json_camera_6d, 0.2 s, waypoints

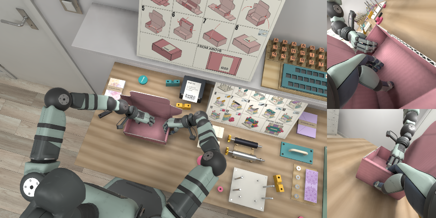R 26 120 1210, -31 60 74, -92 -38 -7, 5, tips 16 32 104, 18 49 105, 4 50 104, -10 51 102. L -99 76 1240, 2 35 94, -99 -14 7, 50, tips 13 -9 104, 17 -71 105, 3 -72 105, -10 -72 102. Base. Camera 1980, -1 -35 -94
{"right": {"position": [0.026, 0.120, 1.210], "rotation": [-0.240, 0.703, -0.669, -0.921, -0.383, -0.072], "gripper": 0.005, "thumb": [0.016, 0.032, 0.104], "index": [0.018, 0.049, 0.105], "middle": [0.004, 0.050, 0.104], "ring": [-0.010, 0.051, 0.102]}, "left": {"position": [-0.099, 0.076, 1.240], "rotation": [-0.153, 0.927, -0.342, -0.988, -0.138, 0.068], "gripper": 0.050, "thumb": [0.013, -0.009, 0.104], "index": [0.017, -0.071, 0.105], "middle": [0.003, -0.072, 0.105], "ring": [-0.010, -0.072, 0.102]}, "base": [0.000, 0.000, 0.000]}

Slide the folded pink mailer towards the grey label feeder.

{"right": {"position": [0.026, 0.120, 1.211], "rotation": [-0.244, 0.701, -0.670, -0.918, -0.390, -0.073], "gripper": 0.081, "thumb": [0.014, -0.016, 0.099], "index": [0.019, 0.101, 0.096], "middle": [0.003, 0.097, 0.099], "ring": [-0.012, 0.089, 0.098]}, "left": {"position": [-0.100, 0.077, 1.240], "rotation": [-0.153, 0.927, -0.342, -0.988, -0.137, 0.071], "gripper": 0.050, "thumb": [0.012, -0.009, 0.105], "index": [0.017, -0.071, 0.105], "middle": [0.003, -0.072, 0.105], "ring": [-0.011, -0.073, 0.102]}, "base": [0.000, 0.000, 0.000]}
